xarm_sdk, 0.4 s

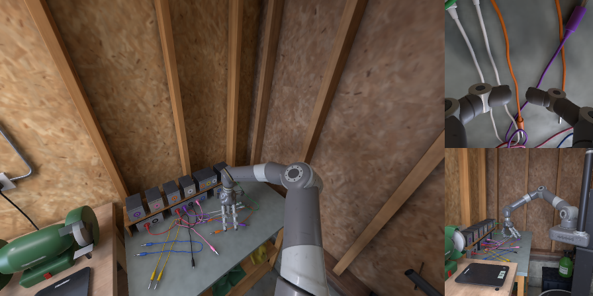R 626 56 41, -12 6 -99, -99 -5 11, 17, tips 0 -21 158, 30 124 157, 0 19 160, -30 124 157. Base. Camera 30 147 846, 86 -9 -49, -11 -99 0
arm.set_servo_cartesian([626.0, 56.2, 41.1, 173.4, 3.6, -87.5])
arm.set_gripper_position(94)
arm.move_thumb(0.0, -21.3, 158.1)
arm.move_index(30.3, 124.5, 157.1)
arm.move_middle(0.0, 18.7, 160.2)
arm.move_ring(-30.3, 124.3, 157.2)
base.move(0.0, 0.0, 0.0)

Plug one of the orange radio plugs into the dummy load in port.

arm.set_servo_cartesian([622.1, 55.5, 15.9, 172.6, 3.8, -83.6])
arm.set_gripper_position(92)
arm.move_thumb(0.0, -21.7, 158.2)
arm.move_index(30.3, 124.8, 156.8)
arm.move_middle(0.0, 18.9, 160.1)
arm.move_ring(-30.3, 123.8, 157.7)
